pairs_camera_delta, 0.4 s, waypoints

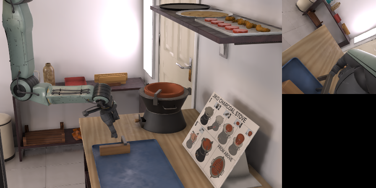R -128 165 1791, 33 86 38, -21 -32 92, 52, tips 20 7 149, 19 103 150, 8 53 76, -13 50 68. Base. Camera 860, 0 -94 -33

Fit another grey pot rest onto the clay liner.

position x=+15 y=-57 z=+13 grip=-15 thumb thumb_x=+2 thumb_y=+39 thumb_z=-5 index index_x=+4 index_y=-38 index_z=-6 middle middle_x=+0 middle_y=+0 middle_z=+0 ring ring_x=-1 ring_y=+2 ring_z=-1 | base forward=+0 left=+0 turn_left=+0.0
